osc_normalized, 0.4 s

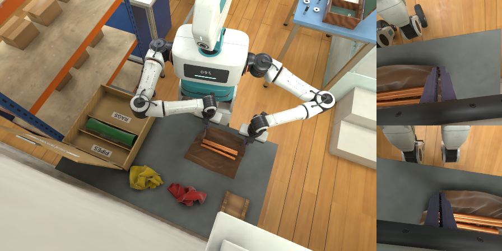R 270 44 861, -3 1 -100, 19 98 0, 3. L 320 268 854, -3 0 -100, 19 98 0, 7. Base. Camera 771 64 1983, -39 -10 -91, -20 98 -2

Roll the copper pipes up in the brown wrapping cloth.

[0.141, -0.051, 0.082, 0.001, 0.033, 0.001, 1.00, 0.120, -0.036, 0.063, 0.003, 0.045, 0.000, 0.88, 0.000, 0.000, 0.000]
